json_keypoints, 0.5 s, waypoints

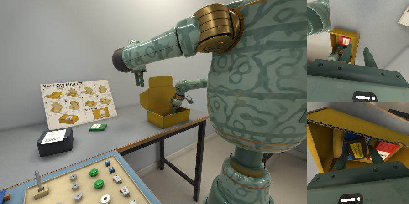R 484 28 37, 19 16 -97, -63 78 0, 60. L 535 252 259, 2 -14 -99, 99 15 0, 35. Base. Camera -272 592 374, 85 -46 -25, -47 -88 -1
{"right": {"points": [460.6, 9.8, 152.8, 509.2, -2.7, 36.6, 458.9, 59.7, 36.5]}, "left": {"points": [532.3, 268.3, 378.0, 562.4, 255.8, 259.2, 507.6, 247.5, 259.1]}, "base": [0.0, 0.0, 0.000]}

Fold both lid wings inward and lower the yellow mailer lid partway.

{"right": {"points": [458.1, -4.6, 237.0, 503.8, -15.2, 119.5, 451.6, 45.7, 121.1]}, "left": {"points": [532.2, 268.3, 378.0, 562.4, 255.8, 259.3, 507.6, 247.5, 259.2]}, "base": [-0.1, 0.0, 0.000]}
